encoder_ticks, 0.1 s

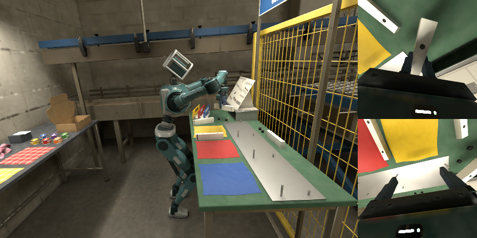R joints 118 36 -93 106 -65 97 -109, 398 -123 231, 0 0 -100, 0 100 0, 110. L joints 103 35 -96 103 101 -90 21, 440 124 127, -1 1 -100, 73 68 1, 24. Torso joints 356. Base. Camera 117 -1523 559, -5 95 -30, 100 3 -7
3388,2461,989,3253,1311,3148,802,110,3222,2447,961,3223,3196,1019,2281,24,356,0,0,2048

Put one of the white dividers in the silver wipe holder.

3389,2462,989,3254,1312,3148,802,110,3220,2413,961,3202,3199,1023,2396,0,355,0,0,2048
